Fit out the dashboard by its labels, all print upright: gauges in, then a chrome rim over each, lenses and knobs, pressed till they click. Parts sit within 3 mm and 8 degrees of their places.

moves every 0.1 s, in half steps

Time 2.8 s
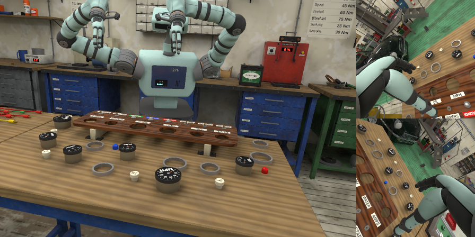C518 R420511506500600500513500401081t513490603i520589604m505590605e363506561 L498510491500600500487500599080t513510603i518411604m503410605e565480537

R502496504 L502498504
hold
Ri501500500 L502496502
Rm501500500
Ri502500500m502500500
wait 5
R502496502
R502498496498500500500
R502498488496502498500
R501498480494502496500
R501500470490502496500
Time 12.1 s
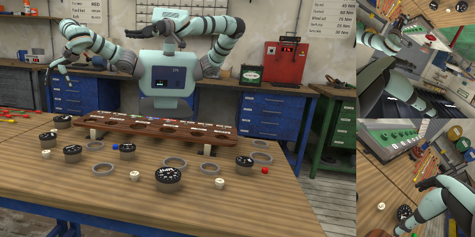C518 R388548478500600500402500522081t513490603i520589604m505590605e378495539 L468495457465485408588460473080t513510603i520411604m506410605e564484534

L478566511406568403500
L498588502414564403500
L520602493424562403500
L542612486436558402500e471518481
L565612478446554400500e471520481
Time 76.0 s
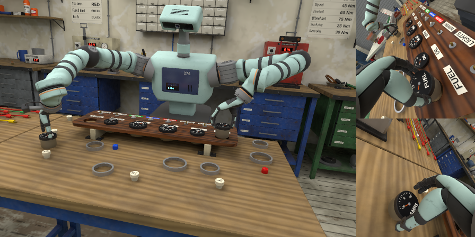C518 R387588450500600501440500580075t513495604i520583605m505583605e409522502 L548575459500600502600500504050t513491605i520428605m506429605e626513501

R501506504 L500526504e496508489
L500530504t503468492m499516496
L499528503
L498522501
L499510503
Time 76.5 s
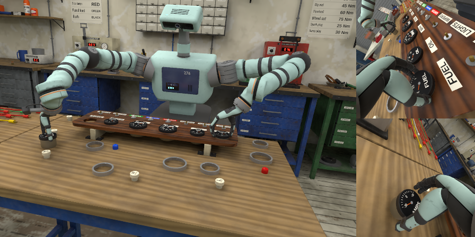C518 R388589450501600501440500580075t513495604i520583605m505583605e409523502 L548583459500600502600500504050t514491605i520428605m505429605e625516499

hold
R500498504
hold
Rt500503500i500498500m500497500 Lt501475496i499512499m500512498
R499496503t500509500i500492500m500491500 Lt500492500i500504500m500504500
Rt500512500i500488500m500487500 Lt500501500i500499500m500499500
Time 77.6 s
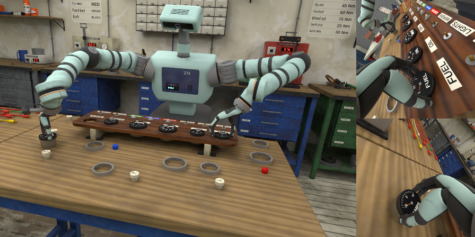C518 R387589450501600501440500580052t513507605i520572606m505571605e409523502 L548583459500600502600500504061t514497604i520423606m505424605e625516499

R500492504t502530495i499487499m500487497 L499478503t499512499i500488499m501487500
R500486504t502530493i499484498m500483496 L507470506498508501500t499508500i500492499m501493500
R500476506498498501500i499483498 L516466509498518501500i500499500
R508452514499494503500 L536474516499538498500
R517430528501486502500i499484498 L559484524499560498500
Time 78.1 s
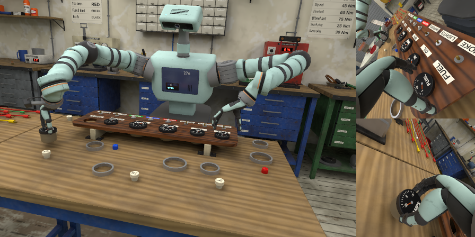C518 R388582452499600500437500577051t513508604i520572606m505571605e408518504 L554576461501600500598499482080t513507604i520414605m506414605e627514502

R537424556500468500500 L574492531500576500500
R555430586500450500500 L582498534500586500500
R567452605500440500500e447440589 L585504536500590500500
R572478612502436499500 L585510536502592499500
R569494604504438499500 L586518533501592497500
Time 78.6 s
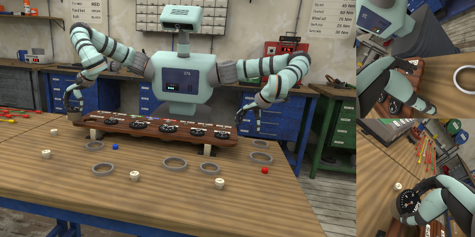C518 R405570477499600499407499536051t513508604i520571605m505570605e394499526 L576578470499600500553500415080t513507604i520415605m506414605e628515505

R559500591503446497500 L583524530501588497500e496496495
R539502562503464497500 L574530529501580497500
R522502534502482499500 L561530525501566497500
R510502513502492499500 L541532516500544496500
L521532509499522496500
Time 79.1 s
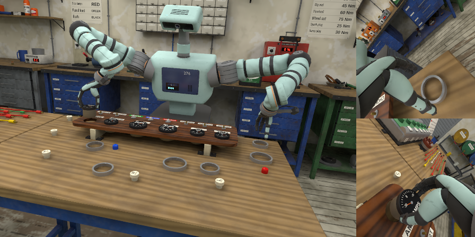C518 R413571488499600500401500513051t513508604i520571605m505570605e390497535 L592587476500600500498500400080t513507604i520415605m506414605e629515505

R499498503 L508520505
L501504504500502500500
hold
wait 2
L501498502
hold
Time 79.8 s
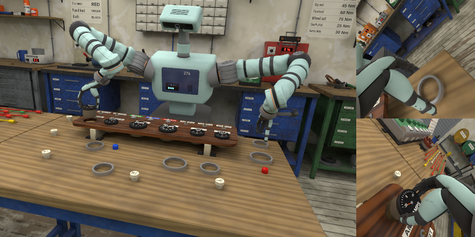C518 R413571488500600500401500513051t513508604i520571605m505570605e390497535 L593589476500600500496500400080t513507604i520415605m506414605e629515505

R498498501 L501498502
L501498502
hold
hold
R503504501 L496524501
R507512502500498500500 L493546503499502498500
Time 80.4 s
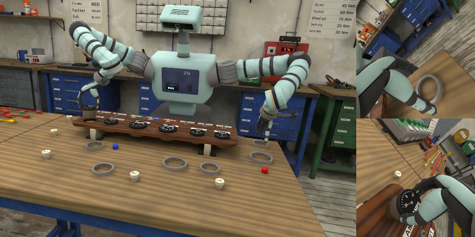C518 R413572488500600500401500513051t513508604i520571605m505570605e390498534 L593591476500600500496500400080t513507604i520415605m506414605e629516504

R504518500 L494540502
R501524502 L499522503
R500528504
R500532504
R500532500 L500498500
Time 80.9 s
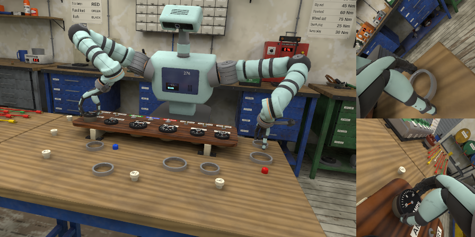C518 R413579488500600500401500512051t513508604i521572605m505571605e390501531 L592597476501600500495500400080t513507604i520415605m506414605e628518501

R500522500
R501510502
hold
hold
hold
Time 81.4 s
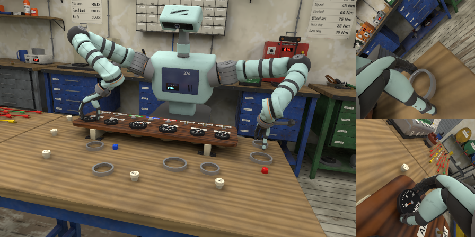C518 R413583488500600500401500512051t513508604i521572605m505571605e390503529 L592597476501600500495500400080t513507604i520415605m506414605e628518501

Rt501523497i498488499m500487498 L499498503t500496500i500502500m500504500
Rt500508500i499496500m500496500 Lt500490500i500508500m500509500
Rt500499500i500501500m500501500 Lt500487500i500511499m500513500
Rt500499500i501501500m500501500 L501496502t500488500i500510499m500513500
R501494502t500499500i501502500m500502500 Lt500494500i500510500m500507500
R501490502t500498500i500502500m500502500 L501498502t500494500i500501500m500501500
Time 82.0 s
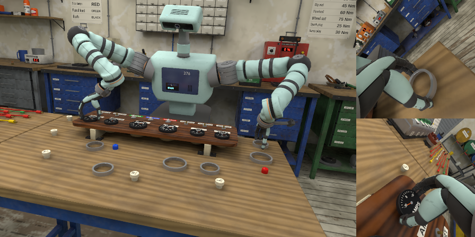C518 R413583488500600500401500512055t513506604i521574605m505574605e390503529 L592597476501600500495500400059t513497604i520425605m506426605e628518501

R501484502t500494500i500505500m500505500 Lt500485500i499503501m500503500
R501480502t500489500i499510500m500510500 L499494503t501477498i499506500m500507499
R507476497500494500500t500486499i499511500m500515500 Lt501477498i499509500m500509499
R521474488500484500500t500488498i499509499 L501492502i499511500m499511499
R548478468500468500500i500505499 L501486502i499512500
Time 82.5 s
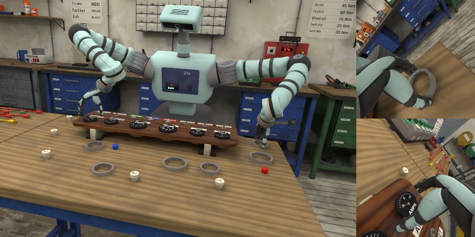C518 R416578486500600500400500506081t513492604i520587605m505588606e392500530 L592597476501600500495500400057t513494604i520424605m505424605e628518502

R573484450500450500500t500497499 L498476501
R590488439500438500500 L488454496
R600490433499430498500 L470432490
R603492430497428499500 L436424480501500502500
R602494430497428499500 L401428468e453486439
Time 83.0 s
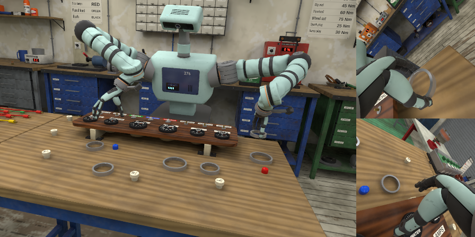C518 R440575469499600500413499450081t512489603i520589604m505590605e405497516 L585583473500600500495500400057t513495604i520424605m505425605e626515500

R601494428499428498500 L380444457500498500500
R601496428499428498500 L370462454
R602502430499426496500 L378482457
R603506430499426496500 L394496464
R603510430497428499500 L427502477
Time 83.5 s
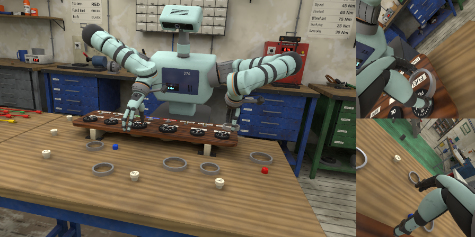C518 R469576449499600501465501406081t512489603i520589604m505590605e417502504 L553575461500600500496500400057t513495604i520424605m505425605e605516479

R603514430497428499500 L461506489
R602520432499428496500 L486504497
R600524433499430496500
R589528437497436497500
R572528448497446497500
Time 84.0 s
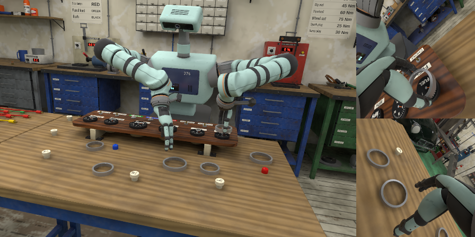C518 R497582430499600501530501405081t512489603i520589604m505590605e432515493 L548577459500600500496500400057t513495604i520424605m505425605e601517477

R545528467497466497500
R520528486497484499500
R507516495 L497496503
R500502500499498498500
hold
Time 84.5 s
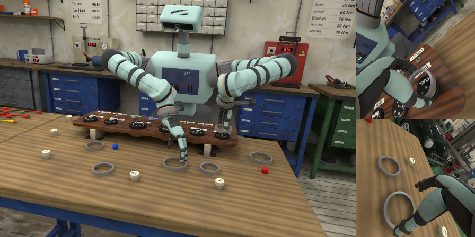C518 R504588425500600500546500411081t512489603i520589604m505590605e437523491 L548577459500600500496500400057t513495604i520424605m505425605e601517477

R497498503
hold
hold
L497496503
R497496503 L497494503
hold
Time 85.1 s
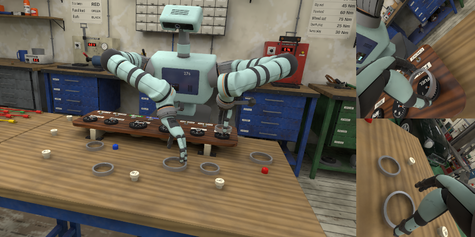C518 R503588425500600500546500411081t512489603i520589604m505590605e437523491 L548576459500600500496500400057t513495604i520424605m505425605e601517477

hold
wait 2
R498524505 L497504503
R497550508 L495510504m501511498
R496542506 L497514503
R497522503 L497514503
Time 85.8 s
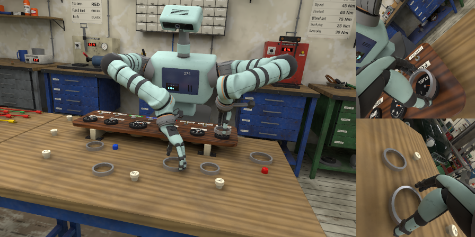C518 R503596425500600500546500411081t512489603i520589604m505590605e437527490 L547579459500600500496500400057t513495604i520424605m506425605e601518476

R499508503 L497514503
L499512503
L500510504
L499508503
L499504503
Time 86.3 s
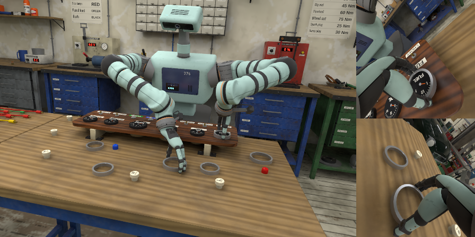C518 R503597425500600500546500411081t512489603i520589604m505590605e438528490 L547583459500600500496500400057t512495604i520425605m506425605e601520475

hold
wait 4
Rt500506502i500498501m500498500 L499496503t501482499i498509500m500509499
R499494503t500511502i500493501m500492500 Lt500492500i499504500m500504500
Rt500510501i500488501m500488500 Lt500501500i500499500m500499500
R497498503t500503500i500489500m500488500 L499498503t500501500
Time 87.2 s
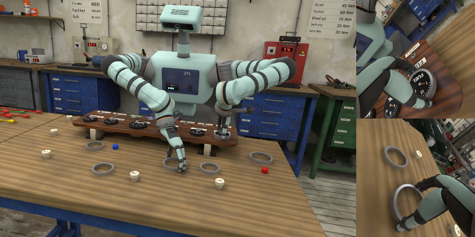C518 R503597425500600500546500411076t513495604i521584605m505584605e438528490 L547583459500600500496500400059t512496604i520424605m506424605e601520475

R497498503t500505501i499500500m500501500 Lt500501500i500498500m500498500
R499494503t501515503i499499502m500500501 L499496503t500502500i500498500m500498500
R500496504t501524502i499495502m500497500 L499494503t500504500i500495500m500495500
Ri499490502m500492500 L499490503t500505500i500497500m500496500
Rt500518501i499487502m500490500 L497478503t500503500i500499500m500499500
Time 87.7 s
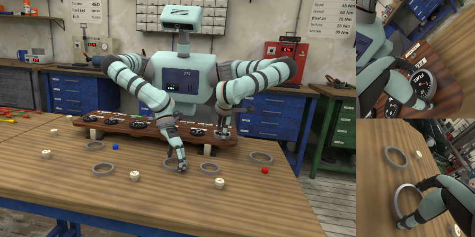C518 R503597425500600500546500411074t513499605i520586605m505585605e437528490 L547582459500600500496500400068t512501604i520419605m506420605e601520476

R499496503 L497468503
R499494503 L499476503t501499500
R499492503i499489502 L499488503
R499486503
R497478503
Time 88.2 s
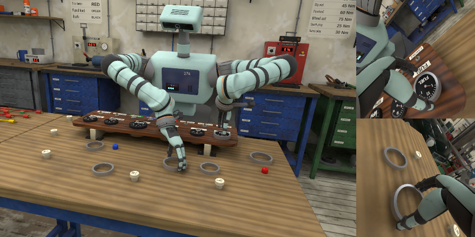C518 R503596425500600500546500411074t512498605i520584605m505584605e437528490 L547578459500600500496500400068t513501604i520420605m506420605e601518476

R497470503
R499468503
R500478504
hold
R499496503
